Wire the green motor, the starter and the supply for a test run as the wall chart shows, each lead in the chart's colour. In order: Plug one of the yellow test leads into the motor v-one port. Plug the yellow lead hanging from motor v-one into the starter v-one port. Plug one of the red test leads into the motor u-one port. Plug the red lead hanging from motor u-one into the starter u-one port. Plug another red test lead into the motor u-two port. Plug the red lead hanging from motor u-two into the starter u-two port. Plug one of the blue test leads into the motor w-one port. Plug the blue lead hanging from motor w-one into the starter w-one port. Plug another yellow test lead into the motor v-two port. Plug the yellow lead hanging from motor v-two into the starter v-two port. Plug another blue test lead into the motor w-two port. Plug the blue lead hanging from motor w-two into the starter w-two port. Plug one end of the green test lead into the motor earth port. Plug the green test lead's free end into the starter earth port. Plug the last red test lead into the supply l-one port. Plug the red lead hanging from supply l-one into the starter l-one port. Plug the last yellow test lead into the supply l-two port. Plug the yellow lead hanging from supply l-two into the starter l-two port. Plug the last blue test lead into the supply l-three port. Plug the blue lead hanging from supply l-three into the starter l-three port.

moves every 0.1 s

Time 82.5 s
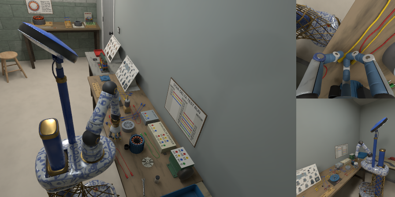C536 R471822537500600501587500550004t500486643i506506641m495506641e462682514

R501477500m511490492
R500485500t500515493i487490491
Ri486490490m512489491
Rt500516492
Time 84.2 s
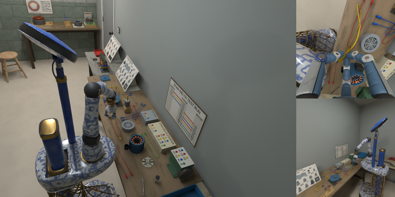C536 R460775551501599512598497520004t500487645i506506642m495506642e443665478

R491453514514509500500
R493452511517507499500
R495452510519505499500
R496453509520504499500t500521488i480486484m518486484
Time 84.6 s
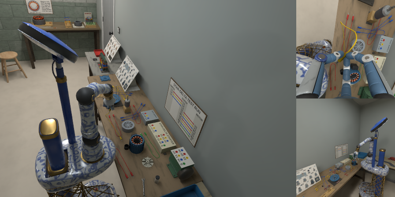C536 R457754556504594535599493508004t500487645i506506642m495506642e437664461

R497453509521504499500t500515492i486490490m512489491
R497452508521503499500
R497452507519503499500t500518490i484488488m515488488e493509465
R498451506517502499500t500516492i486490490m512489491e496508471
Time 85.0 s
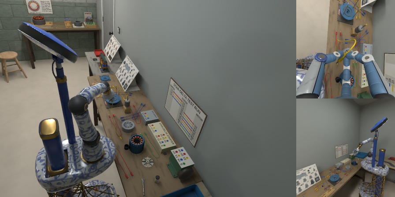C536 R456733560508579560599490500004t500486645i506506643m495506642e433667444

R498451506514502499500e496507478
R499451504510501500500
R499450503507500500500m513489490
R500450502505500500500t500518491i484489489m514488489
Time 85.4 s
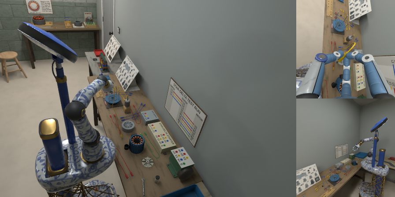C536 R456712562510569572599489497004t500486646i506506643m495506643e431669437

R500450501504500500500t500518490
R500450501503500501500t500517491i485489489m513489490
R500449501503500501500t500519489i482487486m516487487
R500449501503500500500t500521487i480486483m519486484
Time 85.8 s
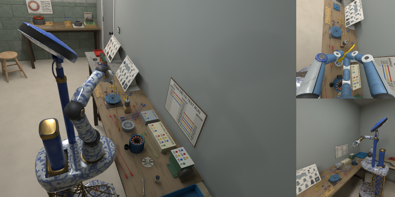C536 R455693562509566574599490496004t500487646i506506643m495506643e431669438

R500450500504500500500t500524486i477485481m521484482
R500450500504500500500e506496510
R501450501503500500500
R501458501503500500500i478484481
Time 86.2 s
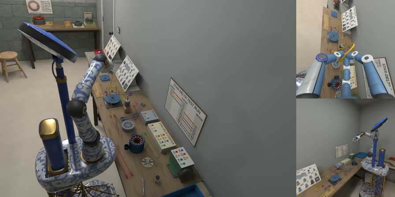C536 R455672562509563577599490496004t500487646i506506643m495507643e433667443

R500469501m522484481
R499482500
R500493500t500519489i482487486m517486486
Rt500516491i485489489m514488489
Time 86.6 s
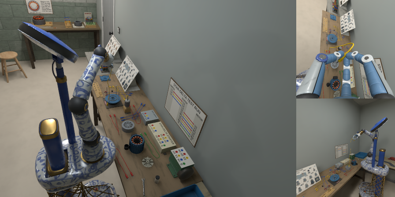C536 R455661562509561579599490496004t500487646i506506643m495507643e433667446

hold
hold
Rt500517491
hold
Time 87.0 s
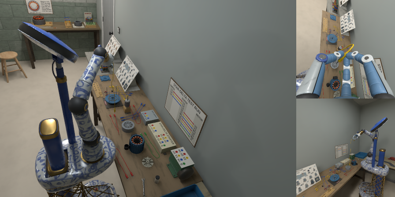C536 R455661562509561579599490496004t500487646i506506643m495507643e433667446

hold
hold
hold
hold
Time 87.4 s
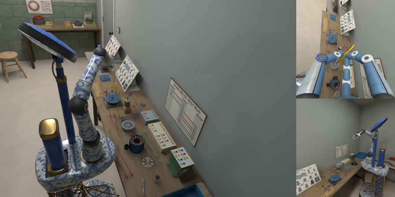C536 R455661562509561579599490496004t500487646i506506643m495507643e433667446

hold
hold
hold
hold
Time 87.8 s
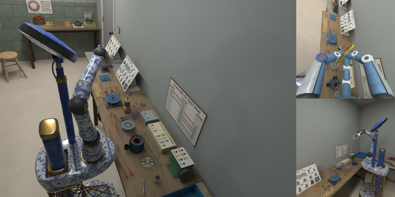C536 R455661562509561579599490496004t500487646i506506643m495507643e433667446

hold
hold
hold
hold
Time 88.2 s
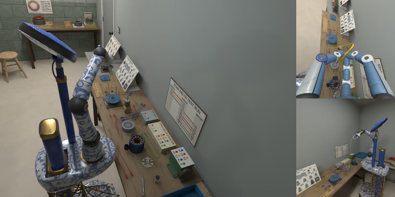C536 R455661562509561579599490496004t500487646i506506643m495507643e433667446

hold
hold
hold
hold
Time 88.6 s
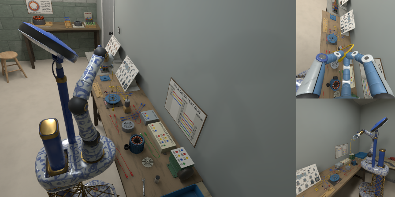C536 R455661562509561579599490496004t500487646i506506643m495507643e433667446

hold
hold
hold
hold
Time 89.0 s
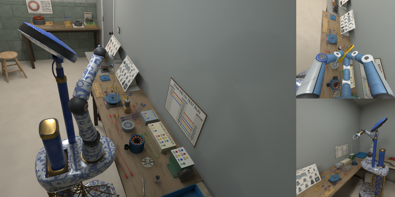C536 R455661562509561579599490496004t500487646i506506643m495507643e433667446

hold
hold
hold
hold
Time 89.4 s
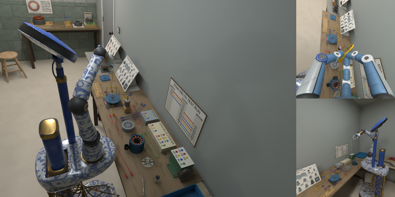C536 R455661562509561579599490496004t500487646i506506643m495507643e433667446

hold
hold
R517501471498504503500
R532503445496508505500
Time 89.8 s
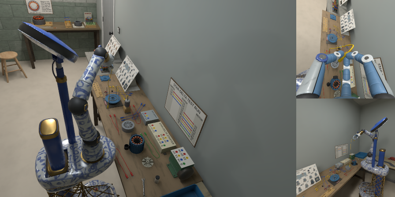C536 R458661559510562578599492494004t500487646i506506643m495507643e433667444

R531503444494513507500t500518490i483488488m516487488
R523505461491516508500t500521488i481486485m518486485
R519507470490518509500t500523486i478485482m521484482e494501500
R521507465491519508500t500524485i477484480m522484481
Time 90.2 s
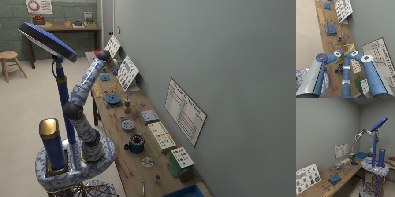C536 R469664540518571568597501474004t500487646i506506644m495507643e429669438

R523505458492520507500
R525506457493520506500
R527507455493520505500
R529506451494520505500e491503497
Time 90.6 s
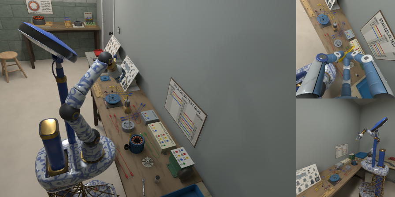C536 R479667521528579555585506448004t500487646i506506644m495507643e424671437

R529506449494521504500e492503498
R529507450494522503500e491502500
R529507451495522502500e490502501
R529506451496522501500e491501502
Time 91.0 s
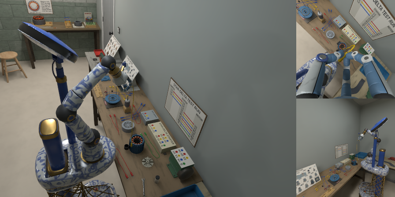C536 R492669500538583540565506425004t500487646i506506644m495507643e421672436

R528506453496521500500
R526507456497522499500
R524507459498522498500
R522509462498522497500
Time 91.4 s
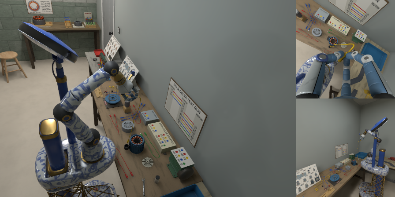C536 R503672480548584524540504408004t500487646i506506644m495507643e416672437

R520517467498522497500e487503504
R518528471497522496500e483505502
R517541476496520495500e479507502
R517552480496517495500e479507504
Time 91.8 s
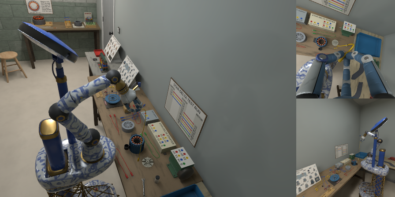C536 R511684467556582506511500401004t500487646i506506644m495507643e410674439

R518557485496514496500e483506506
R519559489496512496500e489502509
R520560494496511496500e494498513
R520559498497509495500e500495515
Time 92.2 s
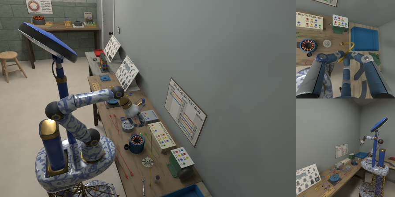C536 R519708462560579490492494401003t500487646i506506643m495507643e405675442

R522555502499504494500
R524550504500499493500
R525543506501494492500
R527537508502491491500
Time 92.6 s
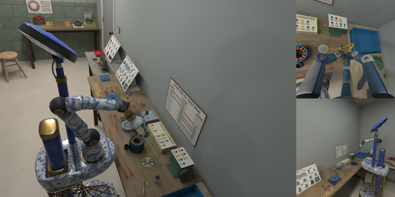C536 R530729463567574489490494401003t500487646i506506643m495507643e409672448

R532533508503489490500
R537532509502489490500
R539530510502489491500
R539526510501491492500
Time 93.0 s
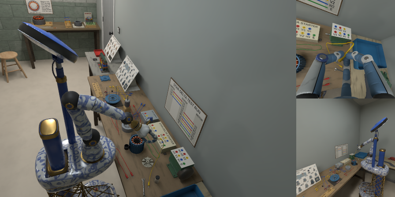C536 R543741466576565500502497400003t500487646i506506644m495506643e424666456

R535520508501493493500
R532519508501494494500
R535521509501492492500
R541526508501491489500
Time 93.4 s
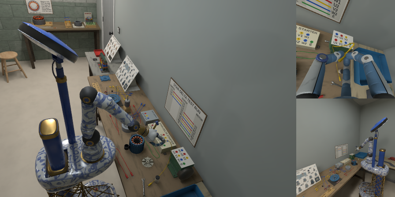C536 R560751470581557510514497401003t500487646i506506644m495506643e445664466

R546530509501491488500
R547531510501492488500
R548532511500492487500
R548532512499493485500
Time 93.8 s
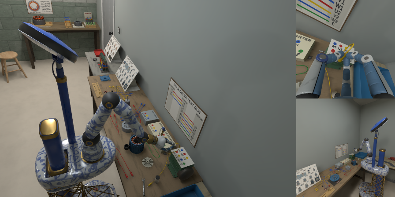C536 R580764474588543520525494403003t500487646i506506643m495506643e475671466

R549532512498494483500
R545532512497496482500
R531532509497498486500
R516528505498500492500
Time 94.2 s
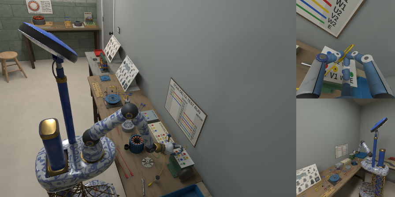C536 R597775478593526525529485405003t500487646i506506643m495506643e500689468

R505517502500500496500
Rt500522487i480485483m519485484
R500501500t500517491i485488489m514488489
hold
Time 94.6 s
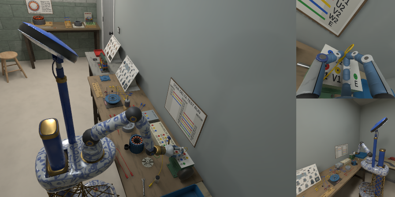C536 R599781479594522525528483406003t500487646i506506644m495506643e504694468

hold
hold
R500494500500499501500
R500489499500497501500
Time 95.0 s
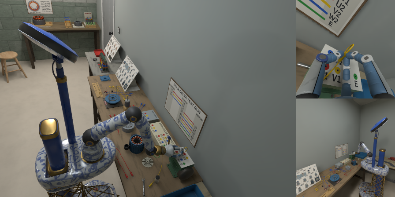C536 R599781479594522525529483406004t500487646i506506644m495506643e504693468

R500484497500495502500
R501483495501492503500
R501486490502489504500t500519489i483488487m516488487
R501493485503487504500
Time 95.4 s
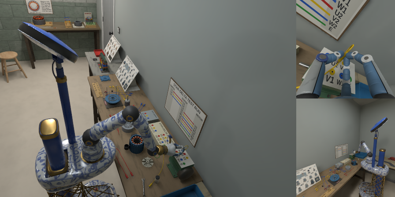C536 R599774477590525535539486409004t500487646i506506644m495506644e500689463

R501500484503485504500t500521487i481486484m518486484
R500505487503485504500t500523486i478485482m521485482
R498511494503487503500t500524485i477484480m522484480
R497516502503491501500t500522487i479485483m520485483
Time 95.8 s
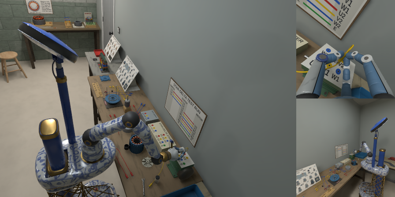C536 R599776473580528553557491418003t500487646i506506644m495506643e502692454

R497512507502495500500t500519489i482487486m517487486
R497505509501497500500t500517491i485488489m514488489
R497501506
hold
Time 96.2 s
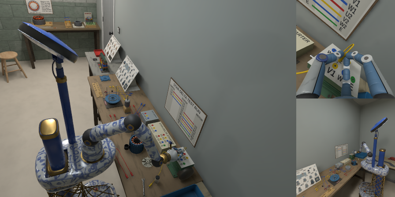C536 R597779476577527558561493421004t500487646i506506644m495506644e504695453

Ri485488488
hold
R499500500500500499500
R495502498499499491500
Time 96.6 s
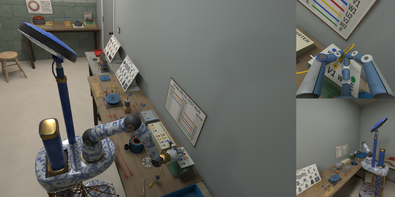C536 R597779476578526558561492421004t500487646i506506644m495506644e504695453

R492504496498498484500
R494506496499499487500t500519489i483488487m516488487
R498506498t500521487i481486484m519486484
R501505501t500520489i482487486m517487486
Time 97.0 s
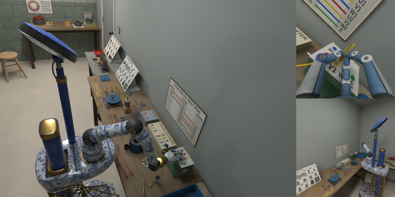C536 R595781475580515558560482422004t500487646i506506644m495506644e507700450

R502504501t500517490i485488488m515488488
R502503501
R502503500
R501502500
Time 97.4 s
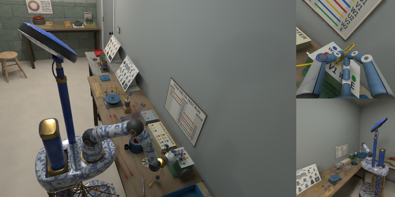C536 R596783475580515559560482422004t500487646i506506644m495506644e508701450

R500502500
Rt500520489i482487486m517487486
Rt500522487i479485482m520485483
Rt500524485i477484479m522484480
hold
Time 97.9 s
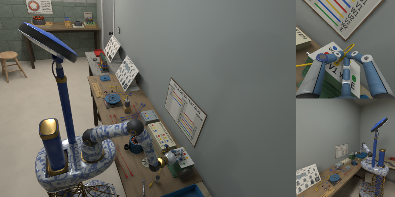C536 R596783475580515559560482422004t500487646i506506644m495506643e509702450

Rt500525484i475483478m523483479
R498502499498500503500t500526483i474482476m524482477
R496502498496500506500
R495504497494500507500
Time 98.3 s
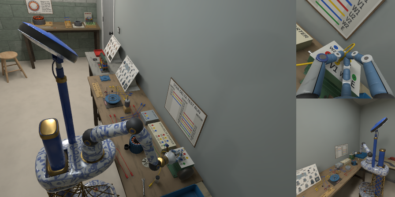C536 R595783475579521558561482423003t500488646i506506644m495507643e507700451

R495505496494500507500m524482477
R497506497496500506500t500526483
R498506498498500504500
hold
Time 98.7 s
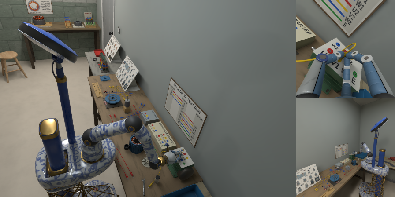C536 R594784474577527557562482424003t500488646i506506643m496507643e506697452

hold
hold
Re498500491
R498505500e494500475
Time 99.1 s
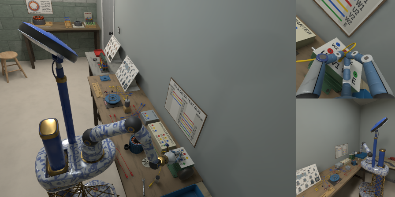C536 R594785474578527557562482424003t500488646i506506643m496507643e506697451

Re490502463
R498504499499499502500e488505459
R499504500e488508458
R499504500499499501500i474483477e487512457
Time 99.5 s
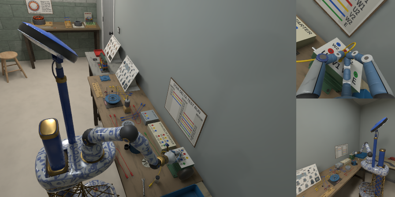C536 R594785474577528557562483424003t500488645i506506644m496508643e501699435

Rt500522487i477485482m520483482e487516457
Rt500518489i482487486m516486486e486520458
R499503500t500514493i486489491m511488491e485524458
Rt500510495i491492494m506491494e484529459
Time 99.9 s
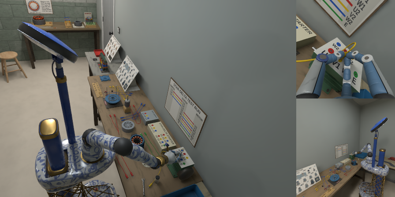C536 R594785474577528557562483424004t500488645i507506644m496508644e495706418

R499503500499499500500t500506498i496495498m501494498e484534460
R500502501t500504498i498496499m499495499e484537463
R500501501e485539467
Re487539473
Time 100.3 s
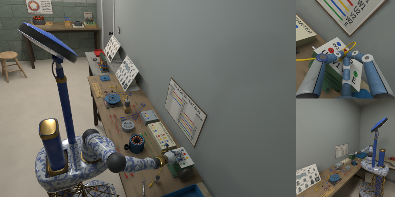C536 R594785473577529557562482424005t500487646i508507645m494507644e489720403

R501499501t500504498i498497498m499497499e491528483
R501497502t500500499i502499500m496499501e496513493
R502495503494499506500t500496500i507501501m492502502e502482508
R502494504485499515500t500495500i508502502m492502502e507455524
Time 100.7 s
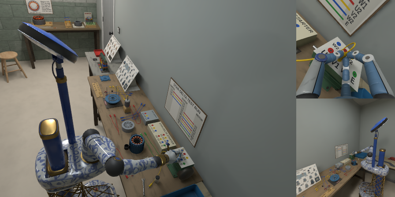C536 R594784473575537555564482425011t500485646i510508645m489507645e487724400

R502494504479499521500t500495501i509502503m494502502e510448533
R502493504478498524500i507501502e512458535
R504493501477499525500t500499500e517470536
R503493503477498525500i501500500
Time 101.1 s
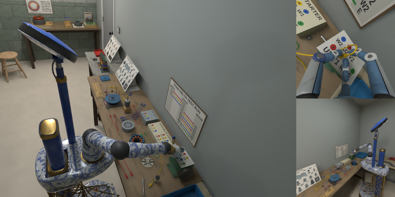C536 R595783474558570543571483432021t500481646i517509647m485509647e492708413

R503492502477498525500t500501500i499500500
R503492503477497525500i498500500
R504493503478497526500
R505494503478497526500
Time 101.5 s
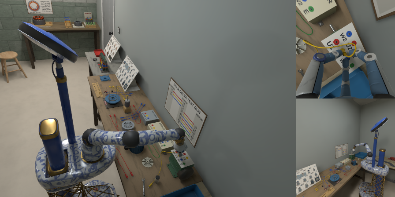C536 R595781475521596516580493440020t500482646i516509647m485509647e505706432

R503495504484498519500
R500497503491499509500
hold
hold
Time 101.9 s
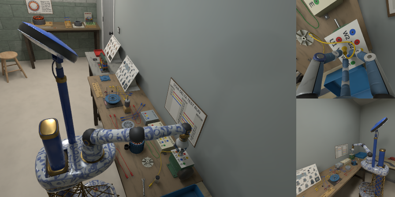C536 R595780475508599506581497442020t500482646i516509647m485509647e513711445

hold
hold
hold
Rt500504500i496497500m505498500
Rt500505500i495497500m505497500
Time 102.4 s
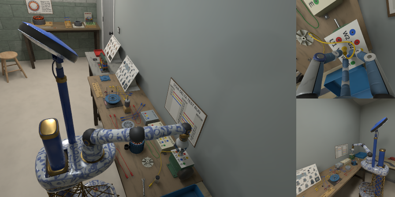C536 R595780475508599506581496442018t500483646i515509647m485508647e513711445

Rt500505500i495497499m505497499
Rt500505500i496497499m504498499
Rt500505498i492495496m508495496
Rt500513493i482490489m518490489
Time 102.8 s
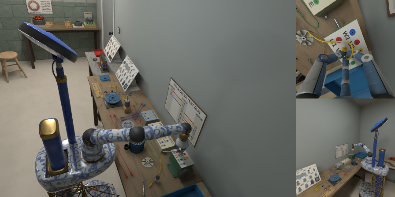C536 R595780475508599506581496442004t500490646i509505646m492505646e513711445

R499499500t500519488i476486482m524486482
R497499500t500513493i483491489m516491489e499501496
R496500500t500508496i488494494m511494494
R497503499t500504498i494497497m506497497
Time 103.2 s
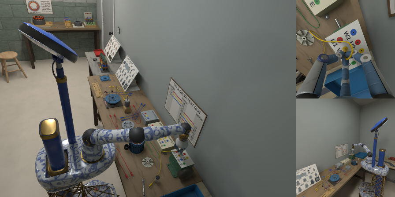C536 R594780475508599506581496442001t500491645i508504645m493503645e512711444

R498507500t500503499i495498498m505498498
R499510500
R500513500t500504498i493497497m506497497
R500515500m506496497
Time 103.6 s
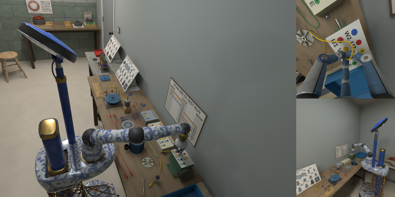C536 R594781475509599506581496442001t500491645i509504645m494504645e512711444

R500516500t500505497i491495495m507495496
Rt500506497i490495495m508495496
R500515500500500502500t500507497i488494495m509494495
Ri487494494m510494495
